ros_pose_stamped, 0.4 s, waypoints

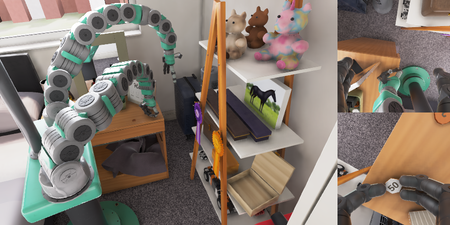R 546 303 652, 0 0 -100, -44 90 0, 19, tips 0 -20 130, 12 16 131, -12 16 131. L 695 282 914, 0 0 -100, -7 -100 0, 126, tips 0 75 145, 12 -74 147, -12 -74 147. Camera 216 -858 1519, 30 76 -58, 91 -41 -6
right_pose: {position: {x: 0.5463, y: 0.3026, z: 0.6520}, orientation: {x: -0.227, y: 0.974, z: -0.001, w: 0.002}}
right_gripper: {position: 0.0187}
right_thumb: {thumb_x: 0.0000, thumb_y: -0.0197, thumb_z: 0.1298}
right_index: {index_x: 0.0115, index_y: 0.0159, index_z: 0.1305}
right_middle: {middle_x: -0.0115, middle_y: 0.0163, middle_z: 0.1306}
left_pose: {position: {x: 0.6946, y: 0.2818, z: 0.9143}, orientation: {x: 0.999, y: -0.034, z: 0.000, w: 0.000}}
left_gripper: {position: 0.1261}
left_thumb: {thumb_x: 0.0000, thumb_y: 0.0752, thumb_z: 0.1454}
left_index: {index_x: 0.0115, index_y: -0.0741, index_z: 0.1465}
left_middle: {middle_x: -0.0115, middle_y: -0.0741, middle_z: 0.1465}

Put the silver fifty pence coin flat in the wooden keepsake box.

right_pose: {position: {x: 0.5459, y: 0.3025, z: 0.6814}, orientation: {x: -0.227, y: 0.974, z: -0.001, w: 0.001}}
right_gripper: {position: 0.0040}
right_thumb: {thumb_x: 0.0000, thumb_y: -0.0161, thumb_z: 0.1282}
right_index: {index_x: 0.0115, index_y: 0.0130, index_z: 0.1294}
right_middle: {middle_x: -0.0115, middle_y: 0.0132, middle_z: 0.1294}
left_pose: {position: {x: 0.6946, y: 0.2818, z: 0.9144}, orientation: {x: 0.999, y: -0.034, z: 0.000, w: 0.000}}
